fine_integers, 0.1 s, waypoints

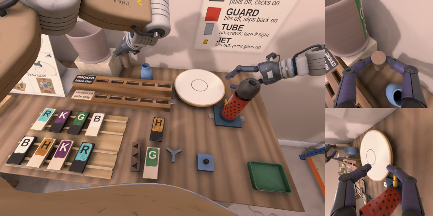R 530 -186 94, 20 72 -66, -5 -67 -74, 36, tips 0 -26 146, 0 26 147. L 587 270 137, 50 58 -64, 76 -65 1, 29, tips 0 23 146, 0 -22 146. Base. Camera 99 12 480, 55 11 -83, 18 -98 0
53030,-18551,9418,-22962,1603,-2025,3615,0,-2644,14647,0,2631,14681,58737,26966,13687,-23275,-10810,-10968,2858,0,2293,14567,0,-2225,14634,0,0,0

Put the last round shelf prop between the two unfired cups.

53004,-18535,9385,-22982,1628,-2038,3655,0,-2618,14593,0,2693,14659,56508,25029,20711,-23332,-10665,-10939,1448,0,1363,14294,0,-944,14245,1,-47,-4
